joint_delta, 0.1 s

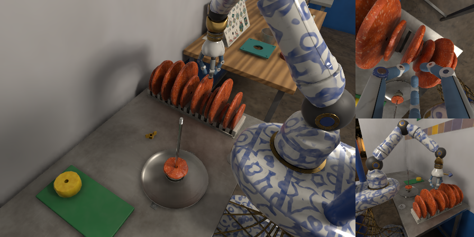R joints -6 40 -46 103 32 55 127, 455 -217 231, -6 0 -100, -100 1 6, 26, tips 0 -22 146, 18 11 146, -18 10 146. Torso joints 591. Base. Camera 173 558 767, 33 -62 -71, -85 -53 7

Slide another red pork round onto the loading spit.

R475434462545465508500495t500503499i496498499m504498499 B500500500
